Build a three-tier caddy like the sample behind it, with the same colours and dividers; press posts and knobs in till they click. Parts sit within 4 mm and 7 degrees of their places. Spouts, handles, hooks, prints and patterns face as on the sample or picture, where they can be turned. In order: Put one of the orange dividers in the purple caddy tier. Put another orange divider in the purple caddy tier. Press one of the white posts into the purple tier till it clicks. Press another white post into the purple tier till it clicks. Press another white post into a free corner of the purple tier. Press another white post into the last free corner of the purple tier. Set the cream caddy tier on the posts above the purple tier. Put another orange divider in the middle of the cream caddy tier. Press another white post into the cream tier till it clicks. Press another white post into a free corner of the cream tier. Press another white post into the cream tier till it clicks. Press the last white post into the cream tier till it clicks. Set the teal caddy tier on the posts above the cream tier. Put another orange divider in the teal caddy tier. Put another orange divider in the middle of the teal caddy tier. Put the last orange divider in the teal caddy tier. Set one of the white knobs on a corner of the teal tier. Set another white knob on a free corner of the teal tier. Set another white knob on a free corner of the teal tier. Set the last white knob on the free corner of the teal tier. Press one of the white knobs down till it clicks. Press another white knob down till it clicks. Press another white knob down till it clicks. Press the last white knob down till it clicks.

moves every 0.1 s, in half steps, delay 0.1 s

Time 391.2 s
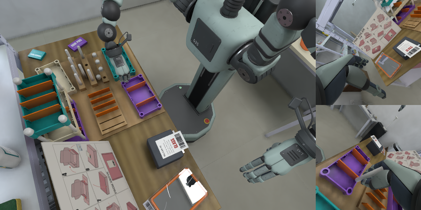C564 R482665365502600502546501411003t511531605i518550606m504543605r490542602e478586448 L575614272500600500584500554080t513510603i518411604m503411605r489410602e580553341

R594492443
R594492443
R592494444
R589494446501500497500
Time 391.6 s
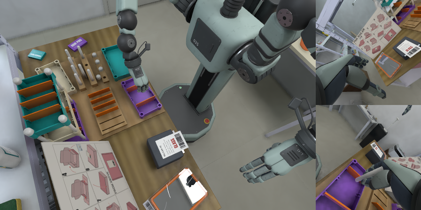C564 R504664351502600502546501411003t511531605i518550606m504543605r490542602e481583435 L575614272500600500584500554080t513510603i518411604m503411605r489410602e580553341

R584496449e518500435
R565510461e513510445
R544528476
R522534490
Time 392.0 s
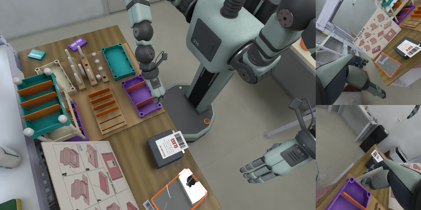C564 R516666343503600503546501411003t511531605i518550606m504543605r490542602e484584423 L575614272500600500584500554080t513510603i518411604m503411605r489410602e580554341

R508530498
R502518503
hold
hold
